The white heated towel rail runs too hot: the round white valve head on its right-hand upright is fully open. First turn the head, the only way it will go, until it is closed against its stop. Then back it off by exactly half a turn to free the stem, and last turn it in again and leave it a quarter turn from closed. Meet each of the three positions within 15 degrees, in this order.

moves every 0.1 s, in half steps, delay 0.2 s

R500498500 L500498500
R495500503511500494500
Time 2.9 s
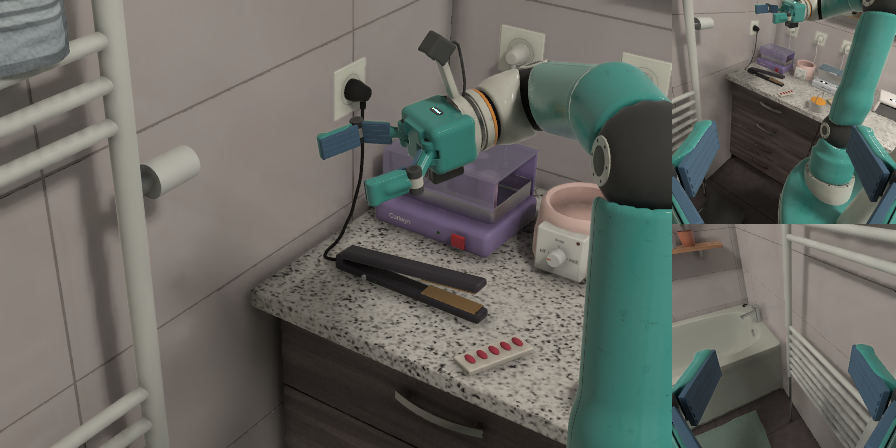C530 R502622488411516458457500591096e563596443 L496622359519511597597484483096e555600298

R488502508529502485500
R479504512549502477500
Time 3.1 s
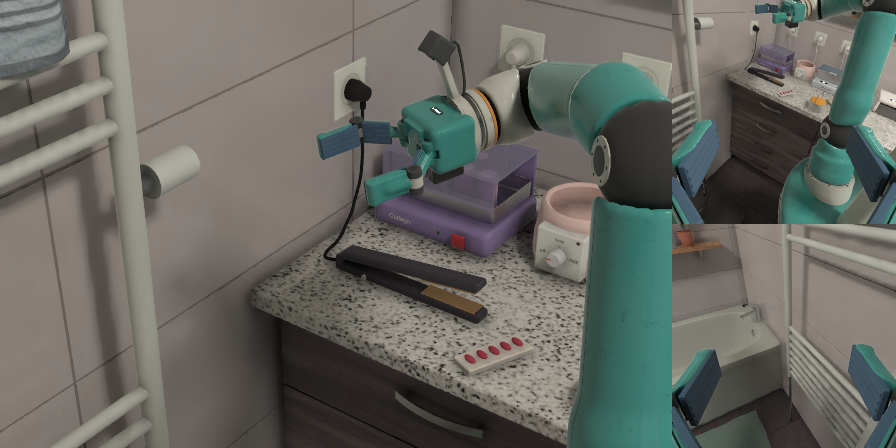C530 R502622488411519459457498590096e564596443 L496622359519511597597484483096e555600298

R472508517565500472500
R469510522573500469500
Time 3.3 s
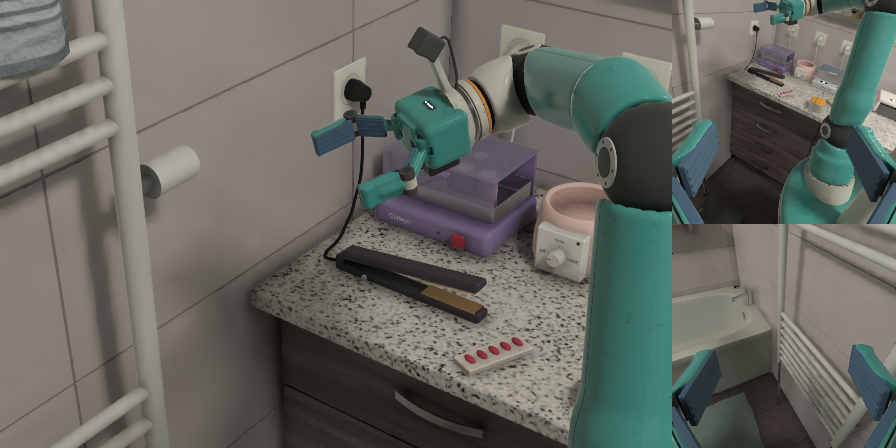C530 R500623489413533464457485589096e565596441 L496622359519511597597484483096e555600298

R471508525575500470500
R475506526575498472500
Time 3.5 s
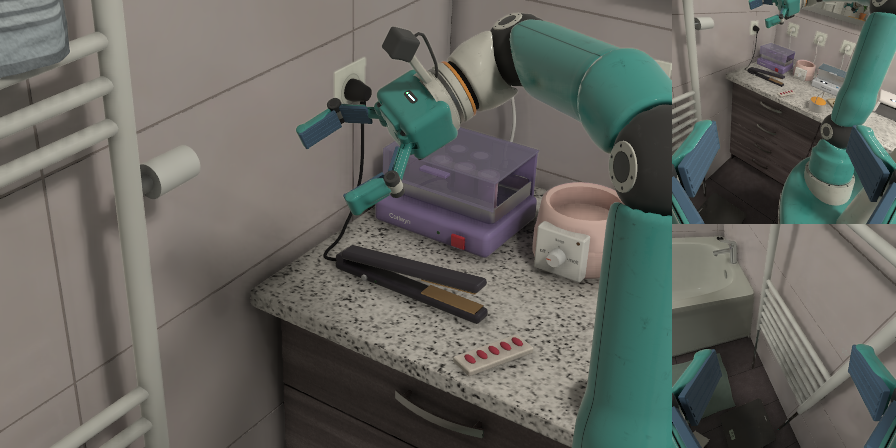C530 R496624492418551475454467582096e568596439 L496622359519511597597484483096e555600298

R476506528572496473500
R478506528570492475500
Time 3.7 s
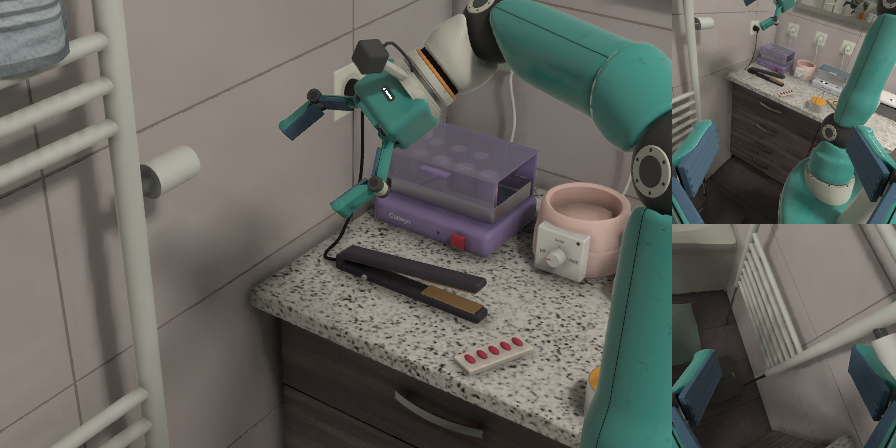C530 R493625495424565490449450570096e572596438 L496622359519511597597484483096e555600298

R479506526567490479500
R481506527565490480500
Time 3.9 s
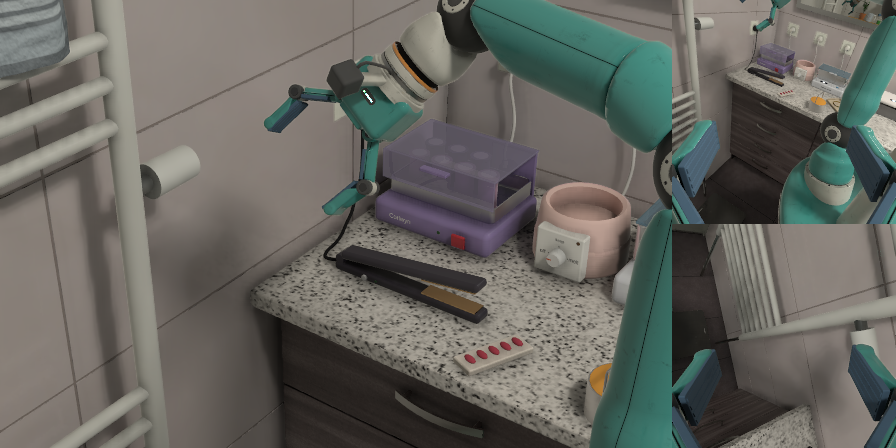C530 R490626498431572506441439554096e576597440 L496622359519511597597484483096e555600298

R481506527565488482500
R480506529569484483500
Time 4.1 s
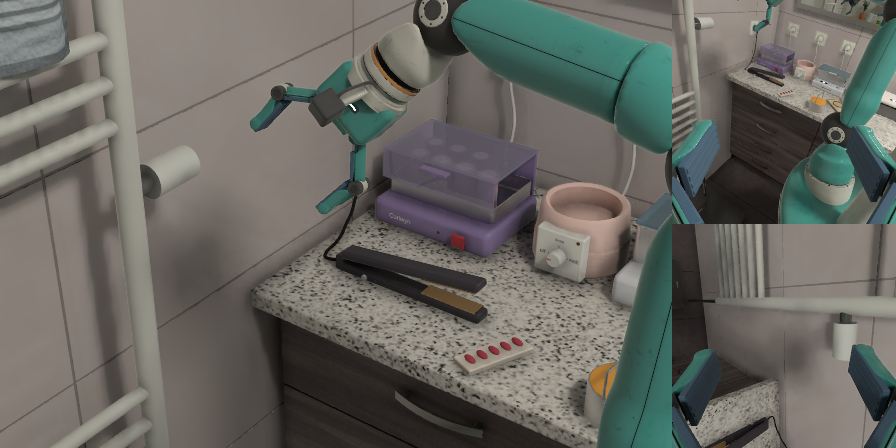C530 R488627501436574522435433535096e579598442 L496622359519511597597484483096e555600298

R479506533573480482500
R479506535573476482500
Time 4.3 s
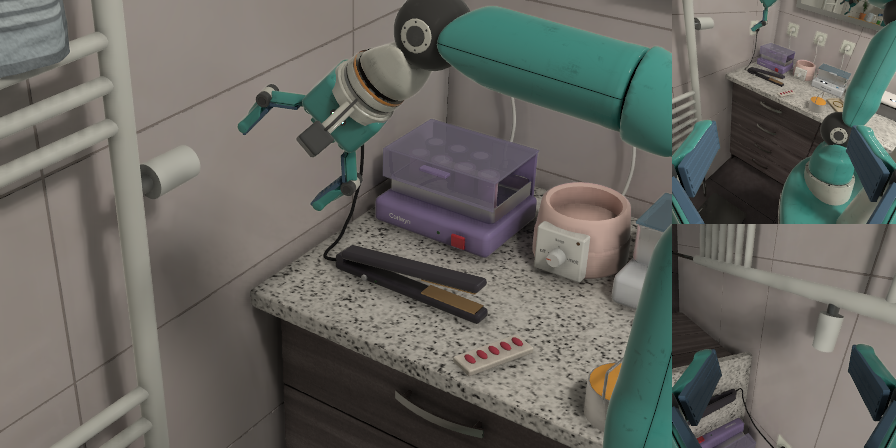C530 R486628504439570536429431513096e581599444 L496622359519511597597484483096e555600298

R479508537571472483500
R481510537568466485500
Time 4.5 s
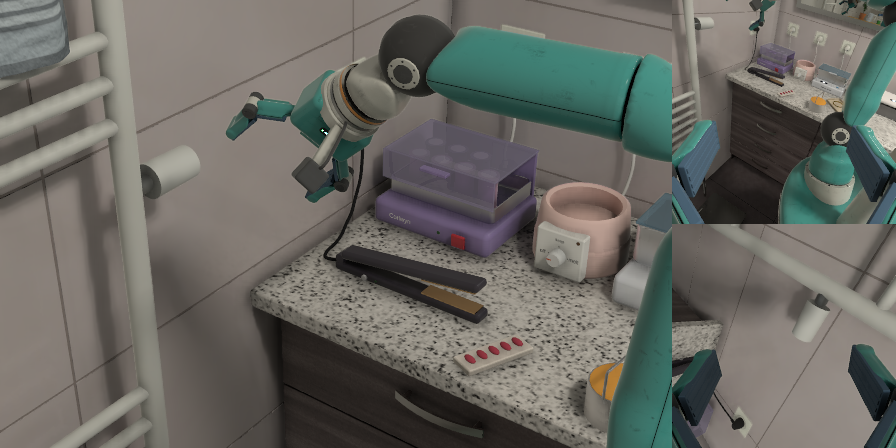C530 R483629507439563549424436488096e581599445 L496622359519511597597484483096e555600298

R483510537568464485500
R484510538566462484500
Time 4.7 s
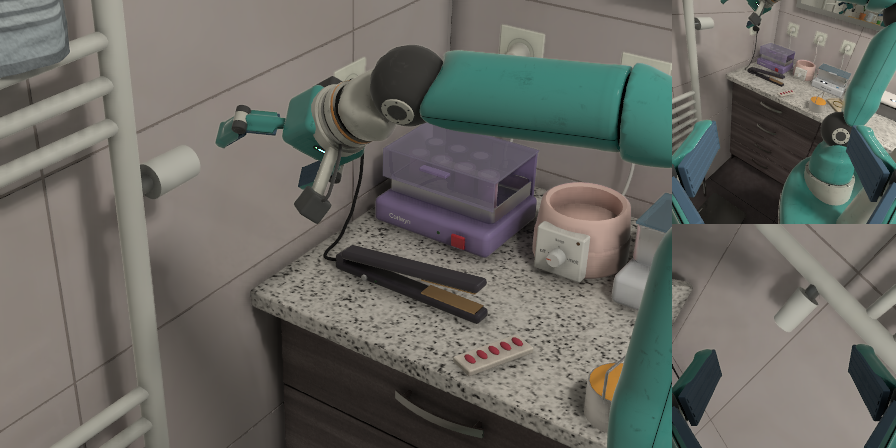C530 R480630511436552556424447463096e581599445 L496622359519511597597484483096e555600298

R484510538564460484500
R487506536558464487500
